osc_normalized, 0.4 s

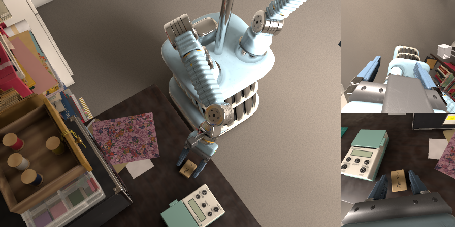R 464 -542 29, 24 -67 -71, -94 -34 1, 58. L 425 202 163, 0 0 -100, 0 -100 0, 94. Camera 671 -723 1026, -37 22 -90, 54 84 -2

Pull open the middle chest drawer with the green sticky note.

[-0.190, -0.069, 0.299, -0.033, -0.161, -0.148, -0.23, 0.000, 0.000, 0.000, 0.000, 0.000, 0.000, -1.00]
